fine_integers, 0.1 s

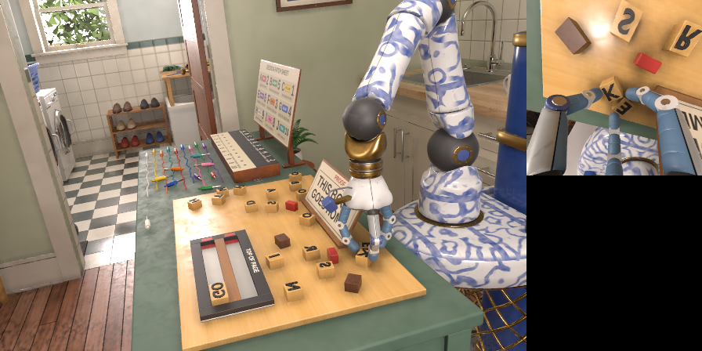R 338 183 40, 1 5 -100, -20 -98 -5, 41, tips 0 -29 146, 24 14 147, -25 15 146. Base. Camera 645 862 480, -16 -92 -35, -97 21 -11
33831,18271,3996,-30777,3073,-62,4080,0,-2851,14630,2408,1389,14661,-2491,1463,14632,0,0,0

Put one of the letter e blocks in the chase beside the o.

33841,18228,3732,-30779,3080,-84,2034,0,-1751,14631,1549,927,14604,-1491,863,14632,-12,-12,0
